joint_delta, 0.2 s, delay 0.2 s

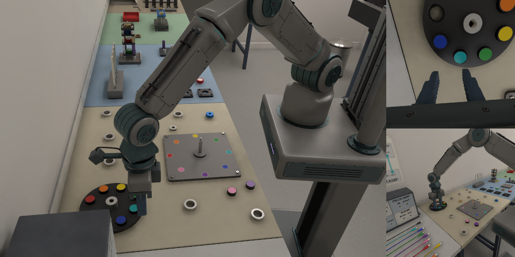R joints -38 48 2 84 -1 48 29, 521 372 905, 0 1 -100, 17 -98 -1, 37. Torso joints 555. Base. Camera 414 880 1490, 0 -81 -58, -100 -3 5

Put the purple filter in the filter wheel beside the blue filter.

R471384499728500391531499 B500500500
